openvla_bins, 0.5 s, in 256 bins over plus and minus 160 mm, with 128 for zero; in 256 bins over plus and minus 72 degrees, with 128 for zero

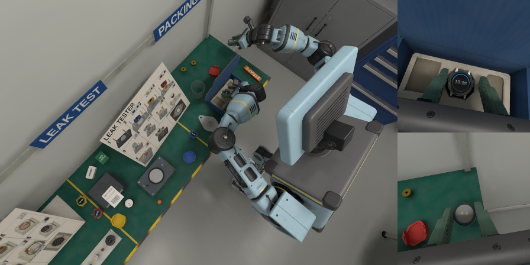R 186 -510 1062, -61 -22 76, 57 -79 23, 37. L 156 -228 1056, -56 -21 80, 61 -75 23, 52. Base. Camera 1003, 6 -25 -97

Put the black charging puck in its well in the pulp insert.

197 172 91 129 126 120 76 111 152 78 127 129 125 121 128 128 128
